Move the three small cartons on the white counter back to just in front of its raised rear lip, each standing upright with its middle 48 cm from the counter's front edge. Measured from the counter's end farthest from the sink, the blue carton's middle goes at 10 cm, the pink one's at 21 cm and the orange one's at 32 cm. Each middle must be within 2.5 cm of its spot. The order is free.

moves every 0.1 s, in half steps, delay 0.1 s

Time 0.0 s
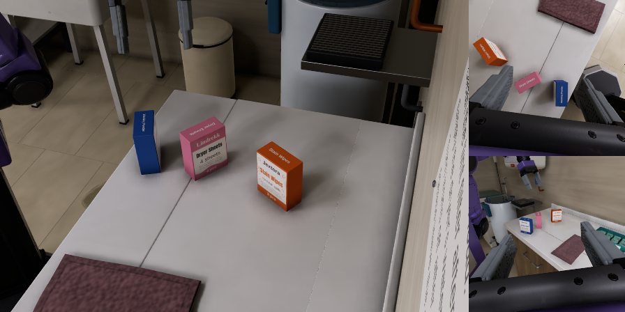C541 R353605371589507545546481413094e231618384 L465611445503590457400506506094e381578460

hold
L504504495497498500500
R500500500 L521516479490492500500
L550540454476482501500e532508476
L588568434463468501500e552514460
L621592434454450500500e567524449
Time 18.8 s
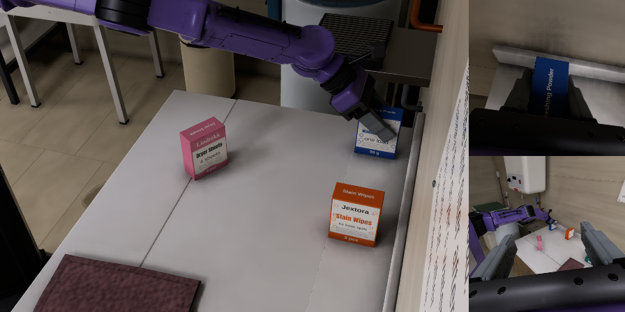C541 R353552371589507545546481413094e231565384 L569667457570567475467500406042e455597457

hold
hold
hold
hold
L485478504
L470454510
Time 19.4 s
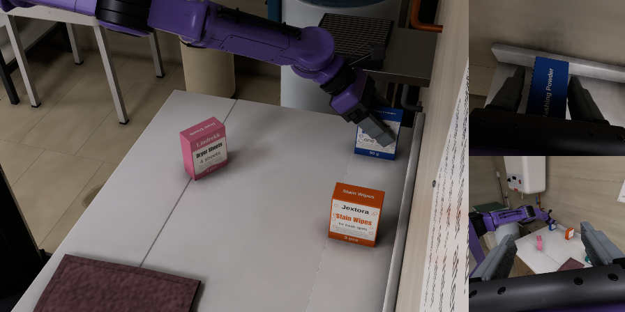C541 R353552371589507545546481413094e231565384 L568667457570567475467500406062e454595456

L453426514e472416454
L439414516500496500500
L423412514501486502500
L407422511502476503500e424406427
L390444499502466506500e406422418
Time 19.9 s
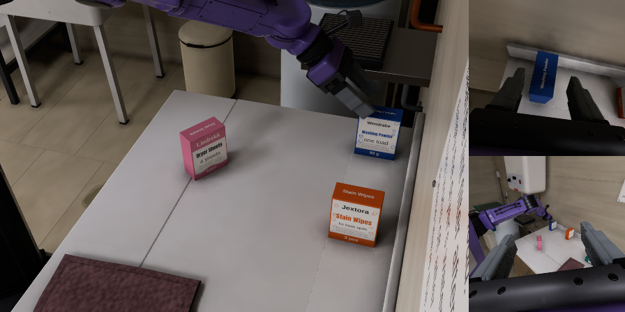C541 R353552371589507545546481413094e231565384 L553649460571567481474500403062e444574444

L379466490502460506500e394442415
L373484482500456507500e387454423
L370494479500456507500e384458435
L369500477500454507500
L370502479500454507500
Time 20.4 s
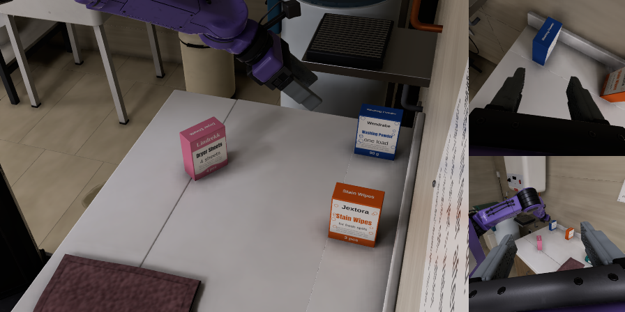C541 R353552371589507545546481413094e231565384 L525644457571571505507500400062e419563428

L385502485501460504500e442396540
L404500483500468503500e490372599
L413500482499472506500e511384613
L406498474498470504500e501414593
L386500477498462507500e478444557
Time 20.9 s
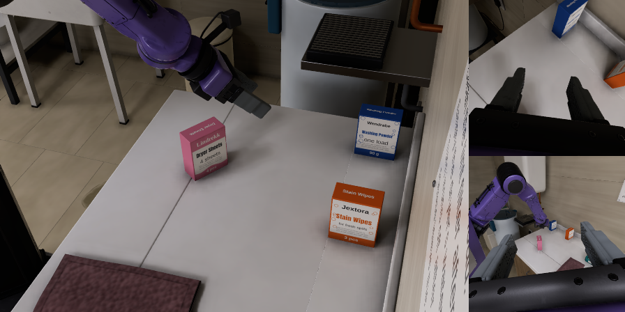C541 R353552371589507545546481413094e231565384 L501644453565573523534499406062e412540443

L374502474498460507500e464462532
L375500472499462506500
L390500476498470504500
L410500481500480503500
L443502488500488503500
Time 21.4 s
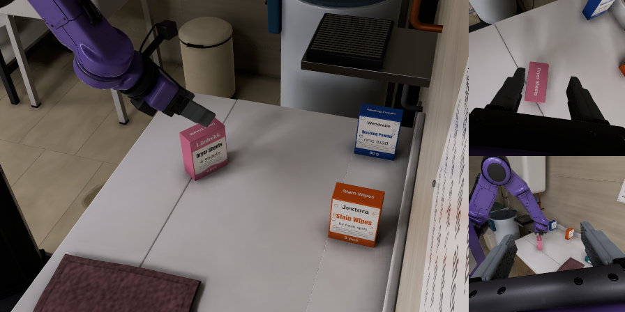C541 R353552371589507545546481413094e231565384 L475644447555575537557499418062e403533447

L474502495
hold
hold
hold
L510522507
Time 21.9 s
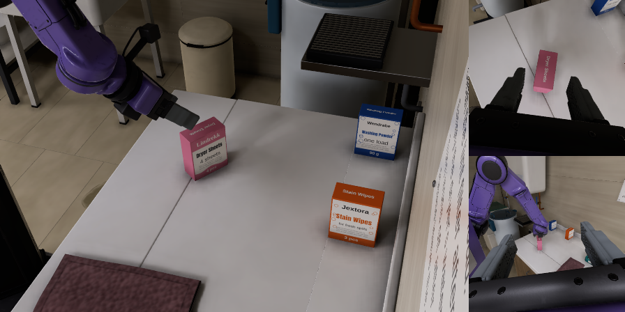C541 R353552371589507545546481413094e231565384 L472644447553575539559500419062e402533448

L522546516
L534570524498502501500
L540582529498502501497
L539584531e535570438
L535576526500502500497
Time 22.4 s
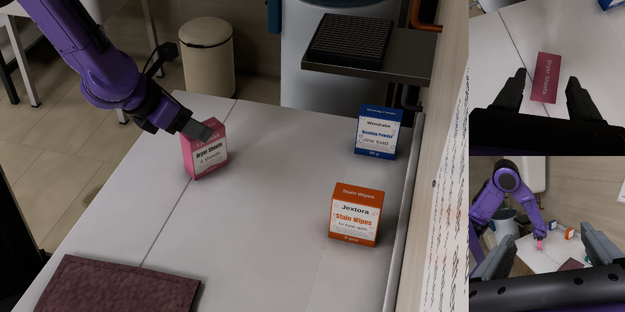C541 R353552371589507545546481413094e231565384 L479659452553576539559500419059e410544437

L527560519
L518544514499502498497
L510524510
L504510505500500500497
hold
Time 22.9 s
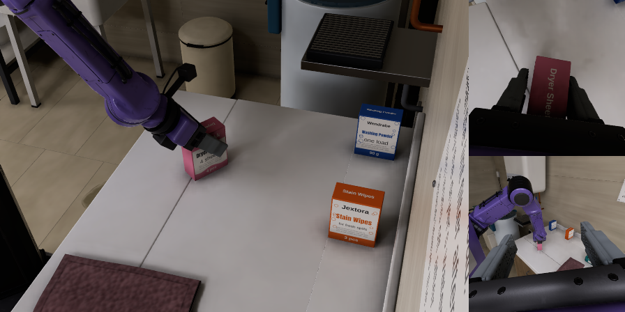C541 R353552371589507545546481413094e231565384 L483669455553575538558500418050e413554430

L500500500500500500497
hold
L500500500500500500497
hold
L500500500500500500497
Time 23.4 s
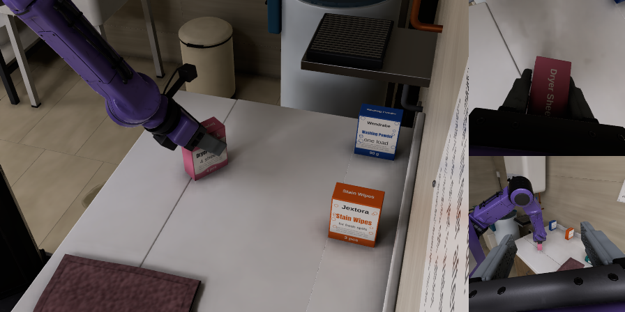C541 R353552371589507545546481413094e231565384 L483669455553576538558500419044e413554430

hold
L500500500500500500497
hold
L500496500
L500484500
L500468500
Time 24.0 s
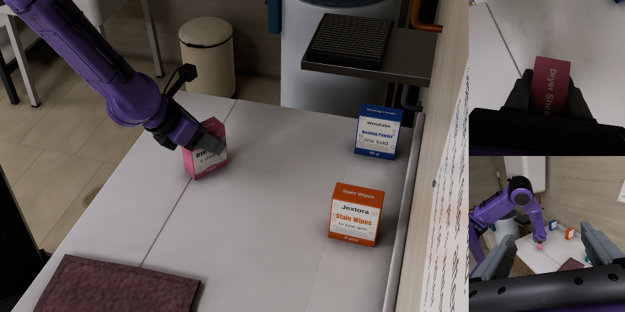C541 R353552371589507545546481413094e231565384 L483668455553576538558500418042e413553431

L500456500
L500454500
L500468500
hold
hold
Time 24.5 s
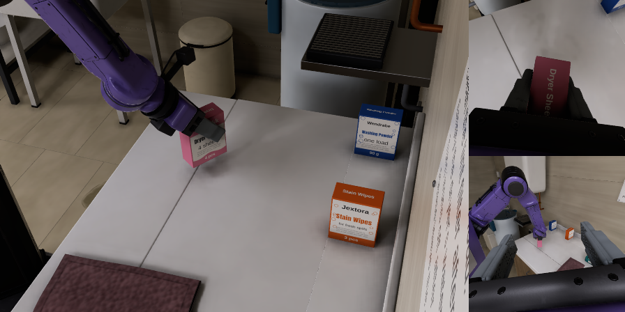C541 R353552371589507545546481413094e231565384 L483660455553576538558500418042e412546437

L500500500
hold
L503498500
L524498494500504500500
L550498487500510500500
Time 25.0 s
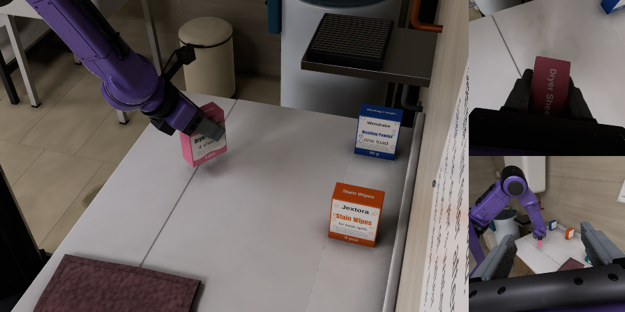C541 R353552371589507545546481413094e231565384 L485660455554576538557500418042e413546437

L574500478500520500500
L590500473500530500500
L598498470499538498500
L602496469499542498500
L603496466499544498500
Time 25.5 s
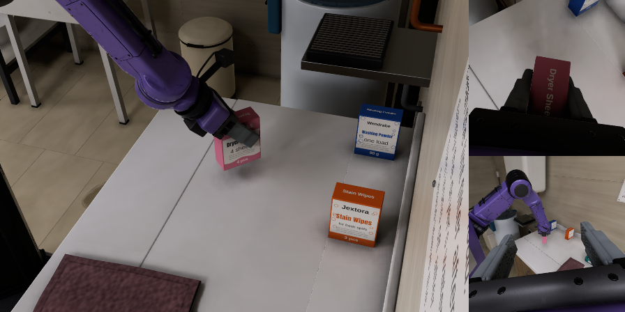C541 R353552371589507545546481413094e231565384 L505660449561576524537500407042e422550438

L604496465500544500500
L604496465500544500500e524556476
L604496465500544500500e524568472
L603494461499544498500e532566483
L602494459499544498500e551552514
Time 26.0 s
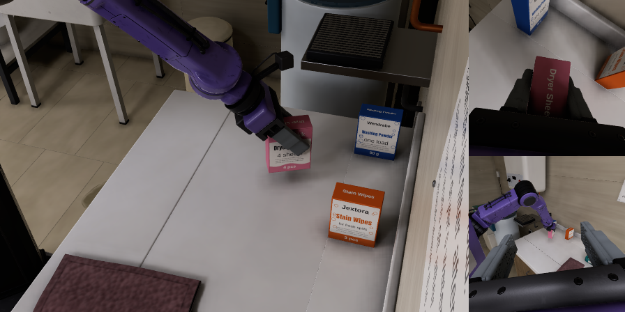C541 R353552371589507545546481413094e231565384 L528660441565576503504500400042e430562435

L602494462499544498500e563546532
L603498466499544498500e567552542
L601506467499540498500
L595518470499534498500
L576530474500522500500
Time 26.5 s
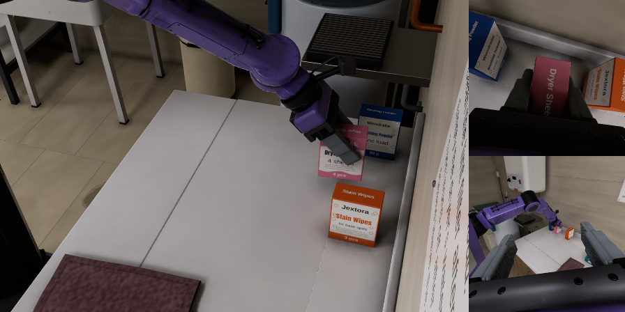C541 R353552371589507545546481413094e231565384 L551661433563575482472500404042e444576443

L557538482500512500500
L531538488
L514532495
L503518498
L502508499499500498521
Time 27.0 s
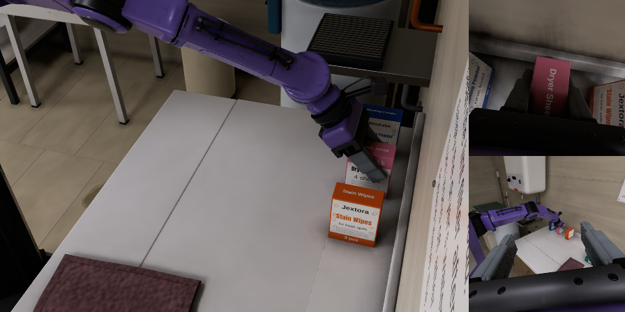C541 R353552371589507545546481413094e231565384 L559668431562576479467500406042e450589448

hold
hold
hold
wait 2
L488480504
L478460507
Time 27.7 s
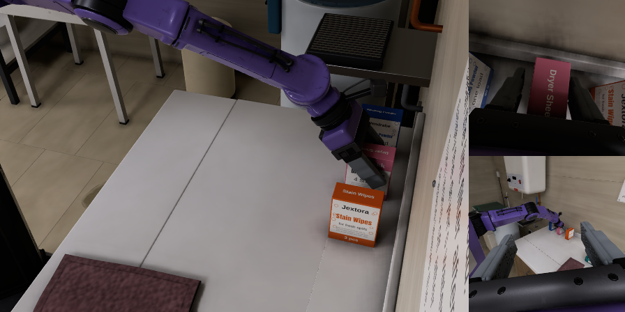C541 R353552371589507545546481413094e231565384 L559668431562575478467500406063e450588448

L467440510
L461430512e473418485
L455418514e463410485
L454412515e457408490
L455414517e455414494
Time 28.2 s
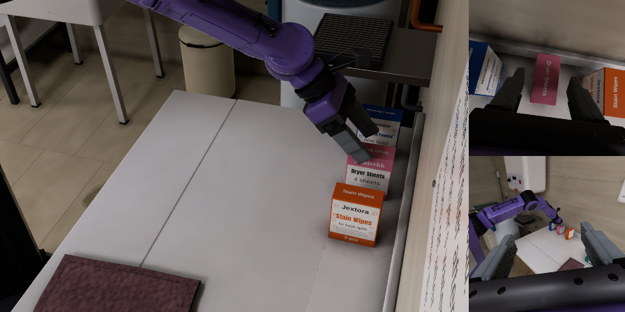C541 R353552371589507545546481413094e231565384 L550651433562575478467500406063e443568445

L457420516e456428496
L463432514e459442496
L471444512e466456498
L482466506e479474499
Le492490499
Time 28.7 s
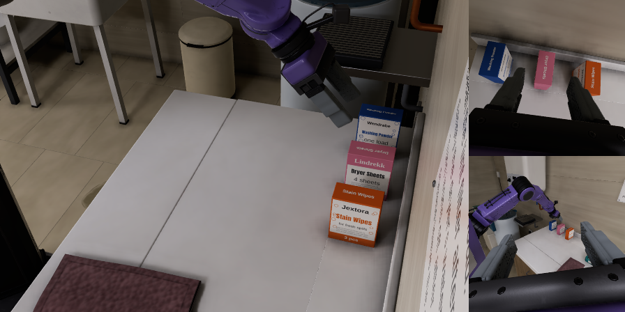C541 R353552371589507545546481413094e231565384 L542637437562575478467500406063e434555445

hold
hold
hold
hold
hold
hold
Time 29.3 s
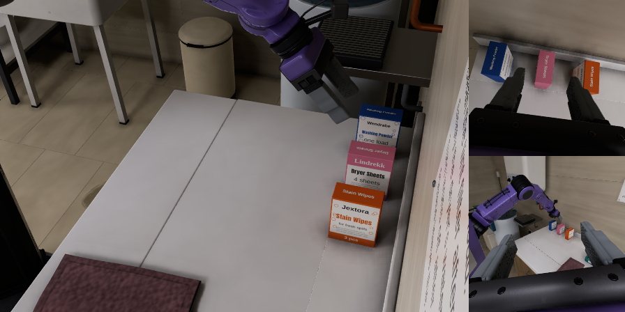C541 R353552371589507545546481413094e231565384 L542636436562575478467500406063e434555445

hold
hold
hold
hold
hold
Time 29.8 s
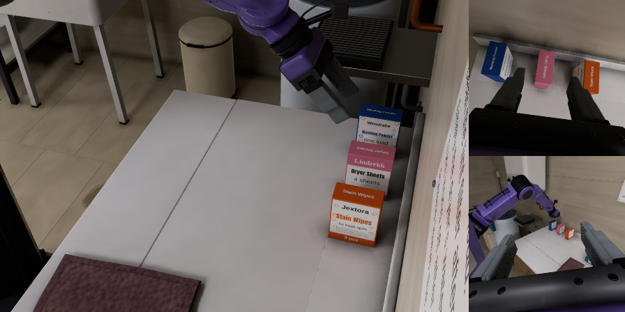C541 R353552371589507545546481413094e231565384 L542636436562575478467500406063e434555445

hold
hold
hold
hold
hold
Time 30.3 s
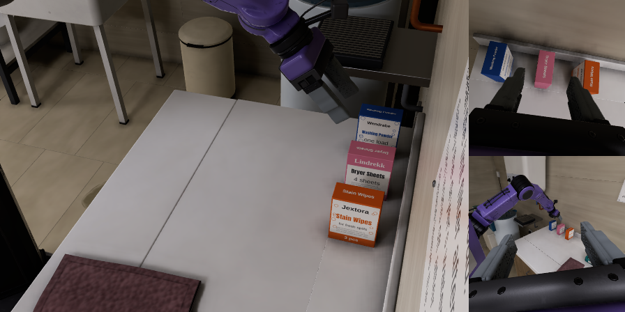C541 R353552371589507545546481413094e231565384 L542636436562575478467500406063e434555445

done
